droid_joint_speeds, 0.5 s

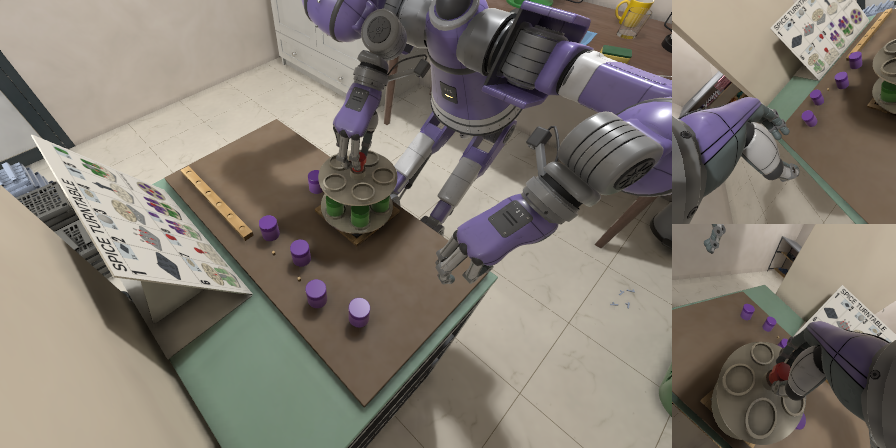R joints 155 17 -104 119 75 -71 95, 455 61 187, 0 1 -100, 98 22 0, 26, tips 15 25 124, 24 66 125, 6 67 125, -10 42 57. L joints 144 80 -95 102 97 -66 0, 526 360 204, 0 0 -100, -92 39 -1, 50, tips 15 -14 125, 24 -79 126, 7 -80 126, -10 -41 66. Torso joints 309. Base. Camera 845 431 652, -41 -47 -79, -73 68 -3

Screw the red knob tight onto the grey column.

[-0.13, -0.40, 0.14, -0.40, 0.32, -0.83, 1.01, 0.88, 0.002, 0.000, 0.000, 0.000, 0.000, 0.000, 0.000, 0.000, 0.000, 0.000, 0.004, -0.003, 0.00, 0.00, 0.00, 0.01, 0.00, 0.00, 0.01, 0.48, 0.000, 0.000, 0.000, 0.000, 0.000, 0.000, 0.000, 0.000, 0.000, 0.000, 0.000, 0.000, -0.001, 0.000, 0.000, 0.000]
